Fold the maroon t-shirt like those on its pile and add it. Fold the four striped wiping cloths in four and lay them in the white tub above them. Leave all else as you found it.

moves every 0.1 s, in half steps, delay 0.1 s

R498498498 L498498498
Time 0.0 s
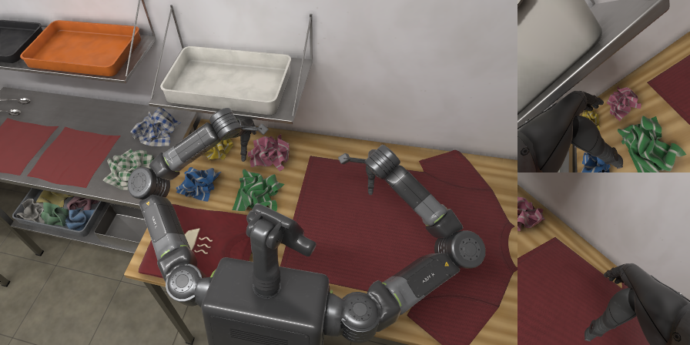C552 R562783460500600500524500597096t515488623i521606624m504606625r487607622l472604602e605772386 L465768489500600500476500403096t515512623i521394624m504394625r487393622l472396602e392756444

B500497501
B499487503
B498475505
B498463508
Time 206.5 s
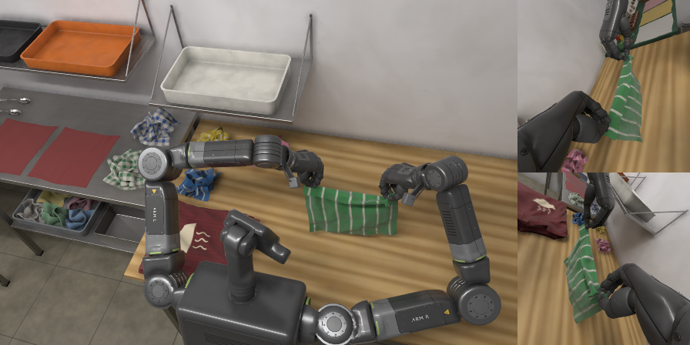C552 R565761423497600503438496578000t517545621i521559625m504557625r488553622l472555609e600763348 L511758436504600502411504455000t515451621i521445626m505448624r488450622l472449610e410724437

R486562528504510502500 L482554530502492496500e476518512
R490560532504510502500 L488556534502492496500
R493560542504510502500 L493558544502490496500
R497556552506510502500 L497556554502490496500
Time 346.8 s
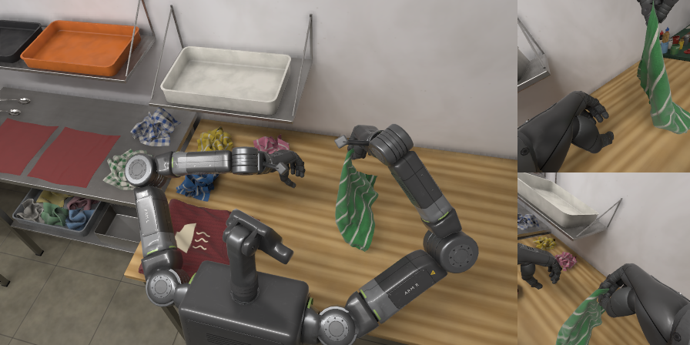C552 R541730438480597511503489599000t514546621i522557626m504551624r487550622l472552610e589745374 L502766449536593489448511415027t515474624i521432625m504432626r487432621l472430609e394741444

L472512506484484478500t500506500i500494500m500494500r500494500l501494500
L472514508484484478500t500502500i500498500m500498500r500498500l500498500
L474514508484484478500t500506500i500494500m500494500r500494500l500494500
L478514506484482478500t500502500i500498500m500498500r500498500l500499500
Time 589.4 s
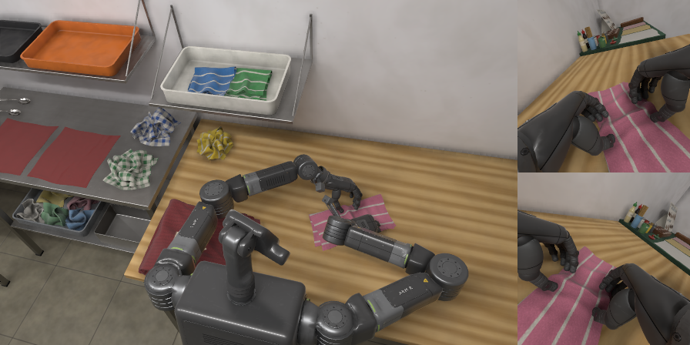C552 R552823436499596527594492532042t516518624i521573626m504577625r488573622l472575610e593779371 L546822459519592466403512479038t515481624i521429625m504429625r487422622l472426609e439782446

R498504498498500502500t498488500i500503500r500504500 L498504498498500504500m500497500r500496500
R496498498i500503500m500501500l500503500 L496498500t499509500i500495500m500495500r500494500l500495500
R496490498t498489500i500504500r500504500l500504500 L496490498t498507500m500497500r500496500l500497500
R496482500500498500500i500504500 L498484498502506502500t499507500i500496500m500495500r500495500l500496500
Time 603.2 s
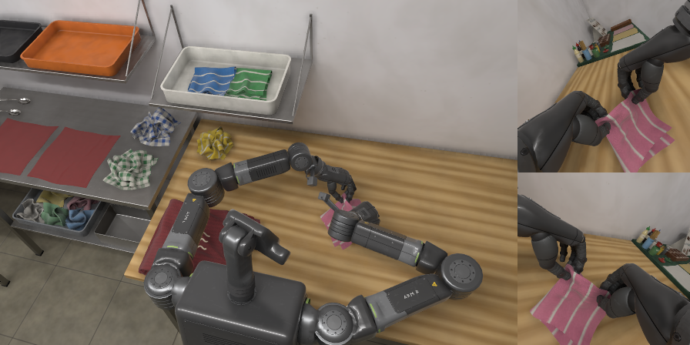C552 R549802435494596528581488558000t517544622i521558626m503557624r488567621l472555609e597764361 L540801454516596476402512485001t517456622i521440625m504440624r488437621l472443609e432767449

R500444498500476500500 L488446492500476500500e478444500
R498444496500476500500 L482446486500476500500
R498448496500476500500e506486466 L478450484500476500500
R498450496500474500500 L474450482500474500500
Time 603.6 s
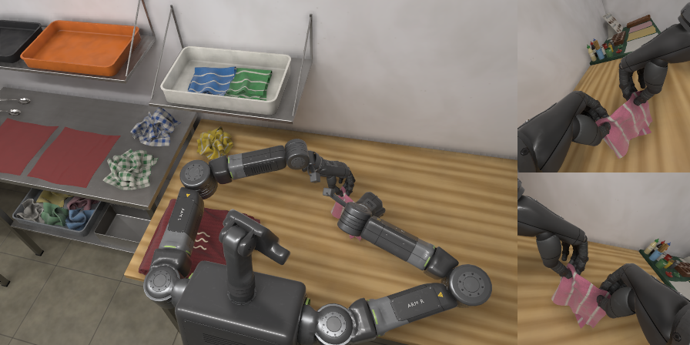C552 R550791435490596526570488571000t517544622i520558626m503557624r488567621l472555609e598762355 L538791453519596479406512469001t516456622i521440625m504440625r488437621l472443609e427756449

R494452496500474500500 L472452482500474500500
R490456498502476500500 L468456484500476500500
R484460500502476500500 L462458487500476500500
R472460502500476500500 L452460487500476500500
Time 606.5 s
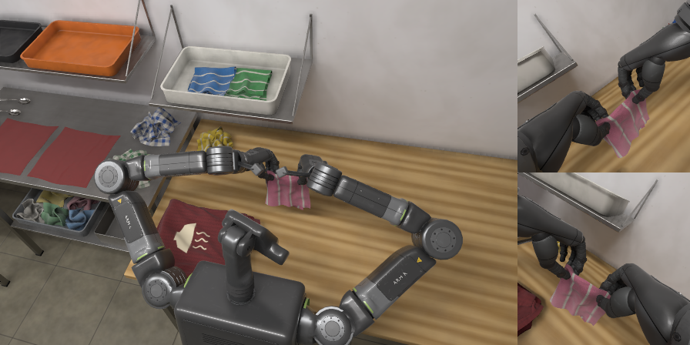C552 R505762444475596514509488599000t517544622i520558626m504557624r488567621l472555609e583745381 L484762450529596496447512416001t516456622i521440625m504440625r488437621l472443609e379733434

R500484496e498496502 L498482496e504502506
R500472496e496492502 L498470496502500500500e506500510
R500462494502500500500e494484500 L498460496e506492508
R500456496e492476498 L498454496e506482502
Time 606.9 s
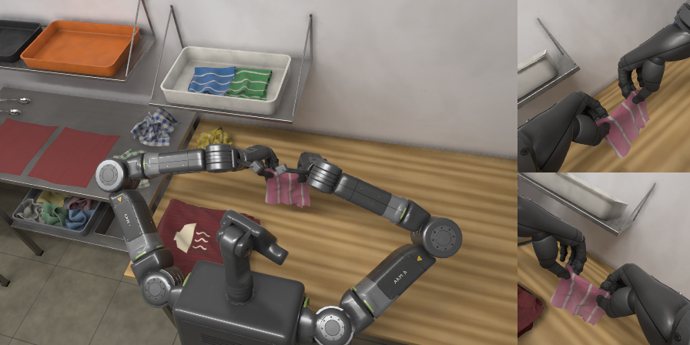C552 R505756444475596515509487599000t517544622i520558626m504557624r488567621l472555609e582742381 L484757449529596497447513416001t516456622i521440625m504440625r488437621l472443609e379732435

R502450496e490472498 L500448496e508478500
R502446500e488470500 L500446498e508476500
R502446500500502498500e488466498 L500446500e508472498
R502450500e490462494 L500450500e504470496
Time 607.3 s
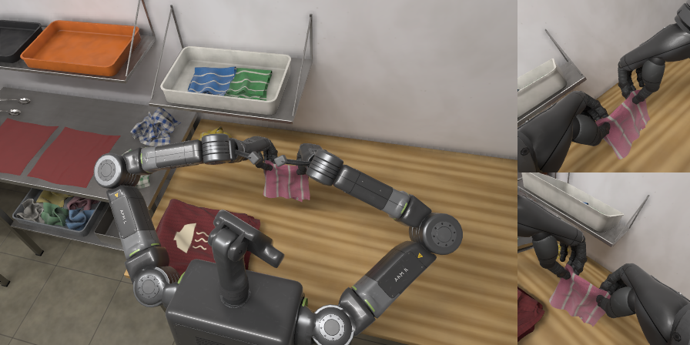C552 R505746443475596515509487599000t517544622i520558626m504557624r488567621l472555609e580736381 L484746449529596497447513416001t516456622i521440625m504440625r488437621l472443609e381726435

R502454498e492464492 L500454500e504468494
R502460500e494470494 L500458500e504470496
R502460500e492468494 L500458500e504468494
R502456500e492464494 L500454502e504468496
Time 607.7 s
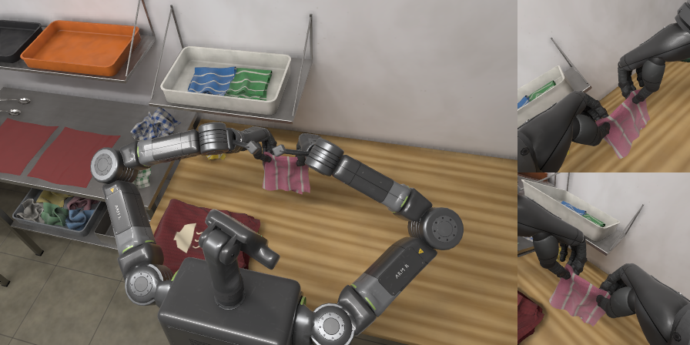C552 R505737443476596515509487599000t517544622i520558626m504557624r488567621l472555609e579729379 L484737449529596497447513416001t516456622i521440625m504440625r488437621l472443609e381719433

R502454500e492462494 L500452500e504466494
R502458500e494468496 L498458500e504470496
R502460500e494468496 L498458500e504470496
R502460500e494466496 L500458502e504468496
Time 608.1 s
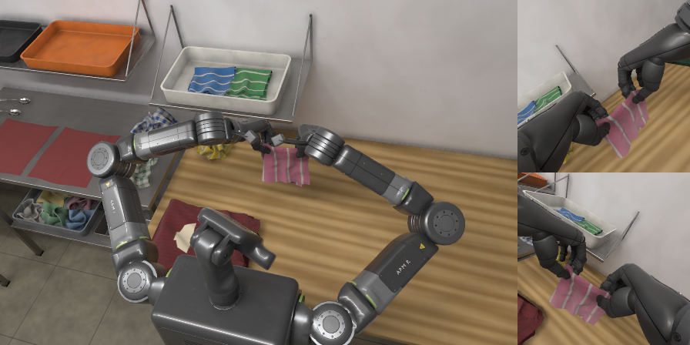C552 R505728443476596515509487599000t517544622i520558626m504557624r488567621l472555609e577721378 L484728449529596497447513416001t516456622i521440625m504440625r488437621l472443609e382713432

R502460500e494466496 L500458500e504468496
R502462500e494468496 L500462500e504472498
R502460500e494466498 L500458500e504470498
R502454500498502500500e494462498 L500452500e506466498
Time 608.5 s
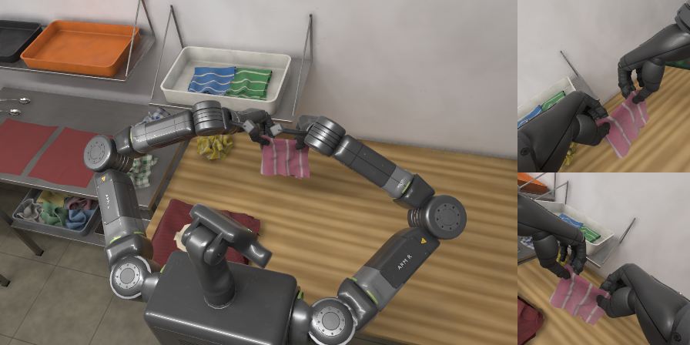C552 R505720444476596515509487599000t517544622i520558626m504557624r488567621l472555609e576714377 L484720449529596497447513416001t516456622i521440625m504440625r488437621l472443609e383706432

R502454500e494462500 L500452500e506466498
R502456500e494466500 L500456500e506470500
R502456500e494466500 L500456502e506470500
R502460500e496470500 L498458500e506472500
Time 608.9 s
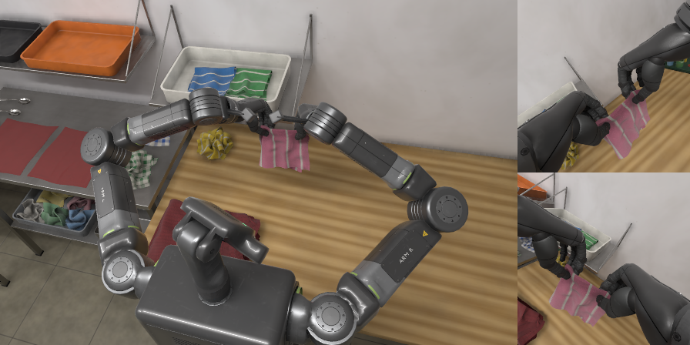C552 R505711444476596514509487599000t517544622i520558626m504557624r488567621l472555609e575707377 L484711450529596497447513416001t516456622i521440625m504440625r488437621l472443609e384699431

R500464498e496474502 L498464500e506476502
R502460498e496472504 L500460500e508476502
R502460498e496472504 L500460500e508476504
R502466500e496476504 L500464500e508478504
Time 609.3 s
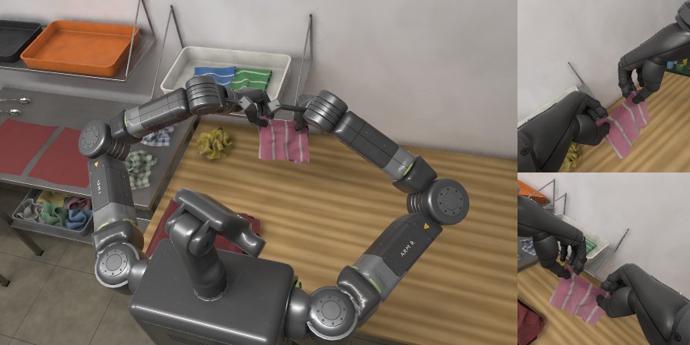C552 R506703444476596514509488599000t517544622i520558626m504557624r488567621l472555609e574701378 L484703450529596497447513416001t516456622i521440625m504440625r488437621l472443609e385694432

R502472500e498482504 L498470498e506484504
R500482498e496492506 L498480498e508496506
Re496504506 Le510510506
hold
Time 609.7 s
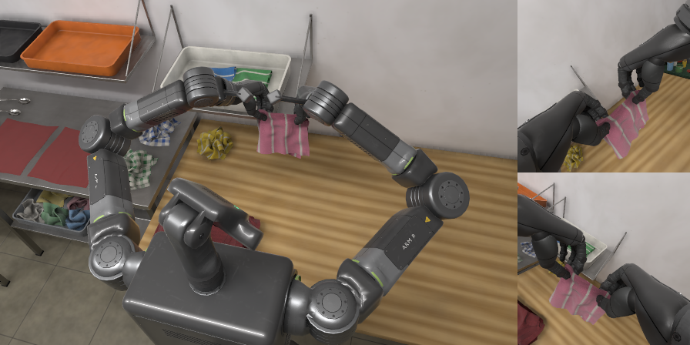C552 R505699444476596514509487599000t517544622i520558626m504557624r488567621l472555609e573698379 L484699450529596497447513416001t516456622i521440625m504440625r488437621l472443609e386692433

hold
hold
hold
R502498498
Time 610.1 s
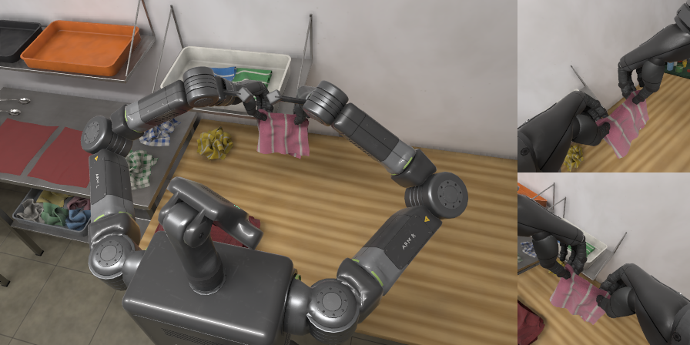C552 R505699444476596514509487599000t517544622i520558626m504557624r488567621l472555609e573699379 L484699450529596497447513416001t516456622i521440625m504440625r488437621l472443609e387693433

L500498500
hold
hold
hold
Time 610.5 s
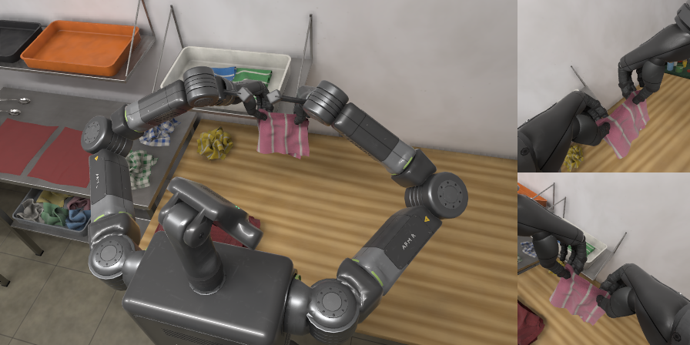C552 R506699444476596514509488599000t517544622i520558626m504557624r488567621l472555609e573699379 L484699450529596497447513416001t516456622i521440625m504440625r488437621l472443609e387693433

hold
hold
hold
hold
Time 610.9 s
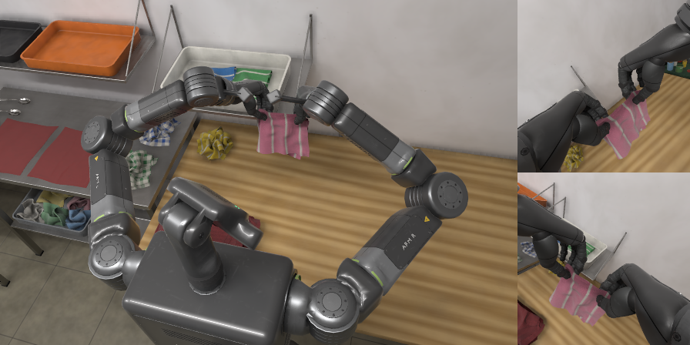C552 R505699444476596514509487599000t517544622i520558626m504557624r488567621l472555609e573699379 L484699450529596497447513416001t516456622i521440625m504440625r488437621l472443609e387693433

B502503500
B508512501
L496498500498502500500 B517525502
R492500508498502500500 B525536503
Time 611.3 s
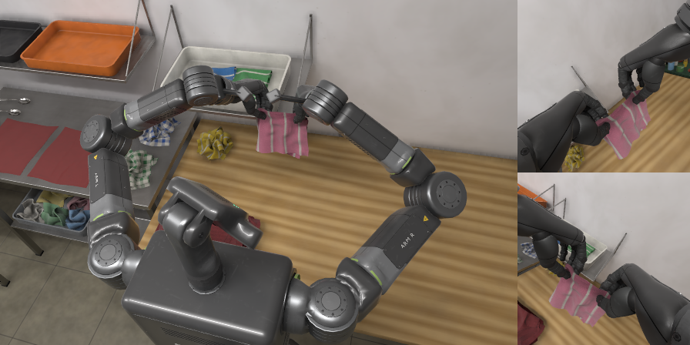C552 R503699447475596515509487599000t517544622i520558626m504557624r488567621l472555609e569699384 L482699452528596497447513416001t516456622i521440625m504440625r488437621l472443609e383693437

B530543504
L490504514 B532546504
B531545504
B527540503
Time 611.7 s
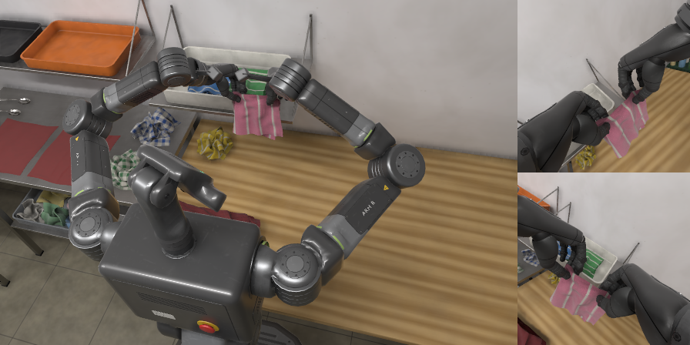C552 R484699469476596513508488599000t517544622i520558626m504557624r488567621l472555609e553699404 L463700474529596496448512416001t516456622i521440625m504440625r488437621l472443609e367693454

B520530503
B512517502
hold
hold
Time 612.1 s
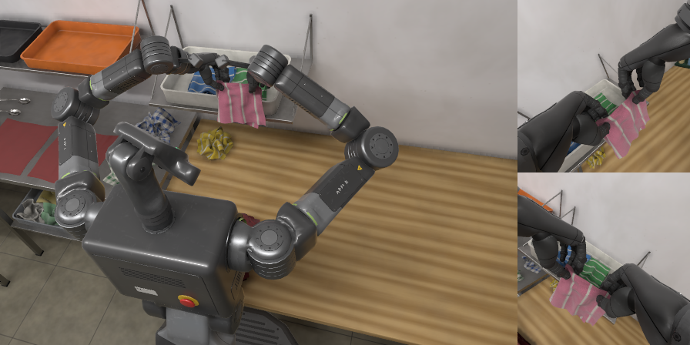C552 R476699477476596513507488599000t517544622i520558626m504557624r488567621l472555609e547699412 L455699482529596496448512415001t516456622i521440625m504440625r488437621l472443609e360693462

hold
hold
hold
hold
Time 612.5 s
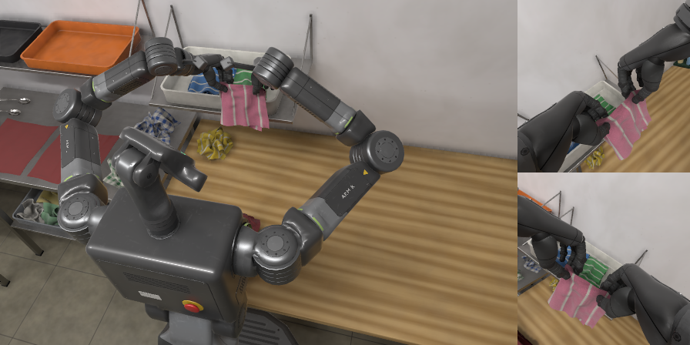C552 R479699475475596514507488599000t517544622i520558626m504557624r488567621l472555609e547699412 L457699480528596497448512415001t516456622i521440625m504440625r488437621l472443609e360693462

L494500504500500500500
hold
hold
hold
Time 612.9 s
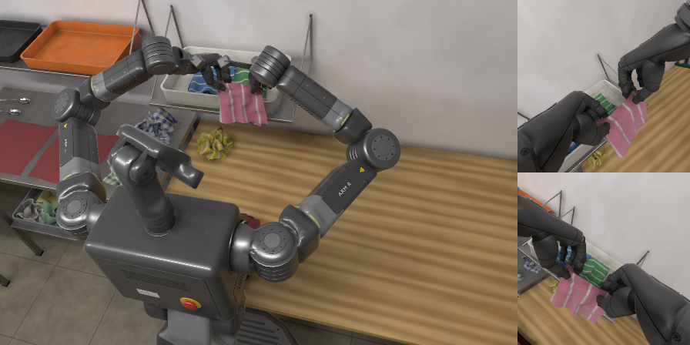C552 R478699476475596514507488599000t517544622i520558626m504557624r488567621l472555609e546699412 L456699481529596497448513415001t516456622i521440625m504440625r488437621l472443609e360693462

hold
R498498500500500500500
hold
L498498498
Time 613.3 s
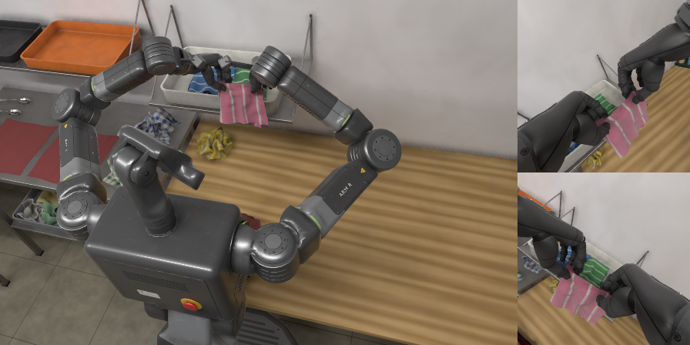C552 R478699476475596514507488599000t517544622i520558626m504557624r488567621l472555609e546699412 L456699481528596497448513415001t516456622i521440625m504440625r488437621l472443609e360693462

hold
hold
hold
hold
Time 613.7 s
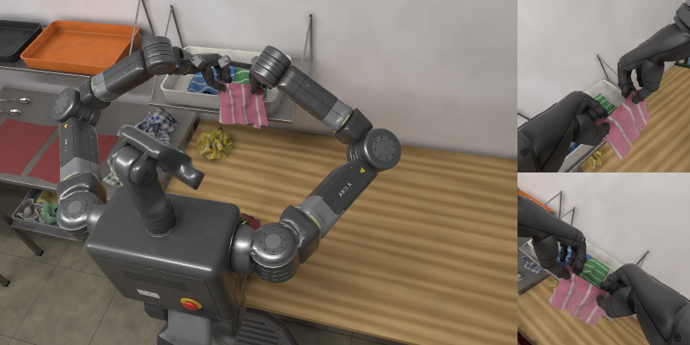C552 R478699476475596514507488599000t517544622i520558626m504557624r488567621l472555609e546699412 L456699481528596497448512415001t516456622i521440625m504440625r488437621l472443609e360693462

hold
hold
R500498496
hold
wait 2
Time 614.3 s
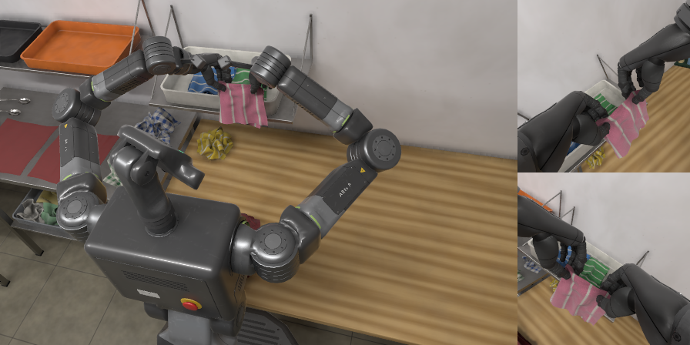C552 R478699476475596514507488599000t517544622i520558626m504557624r488567621l472555609e546699412 L456699481528596497448512415001t516456622i521440625m504440625r488437621l472443609e360693462

hold
hold
hold
hold
